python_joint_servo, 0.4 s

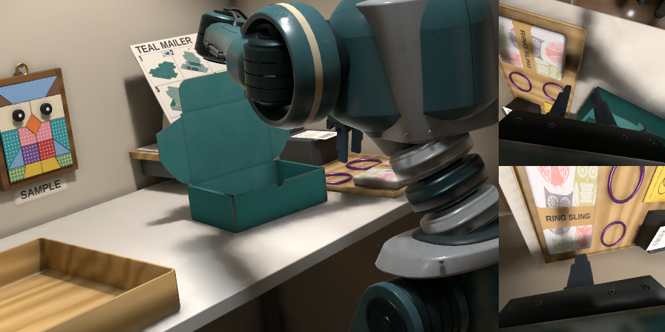R joints 34 49 -26 110 43 -100 88, 494 -341 895, 36 -14 -92, 81 54 23, 0. L joints 97 -8 -108 86 80 -69 118, 428 -137 886, 31 -7 -95, -32 93 -18, 40. Torso joints 365. Base. Camera -955 792 1273, 87 -43 -23, -47 -88 -12
right.servo_j([0.589, 0.861, -0.450, 1.920, 0.752, -1.740, 1.535])
right.gripper.move(0.000)
left.servo_j([1.699, -0.146, -1.879, 1.495, 1.393, -1.208, 2.068])
left.gripper.move(0.040)
torso.move(0.365)
base.move(0.000, 0.000, 0.000)

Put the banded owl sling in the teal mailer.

right.servo_j([0.486, 0.900, -0.387, 1.781, 0.725, -1.597, 1.570])
left.servo_j([1.595, -0.260, -1.945, 1.371, 1.330, -1.155, 2.102])
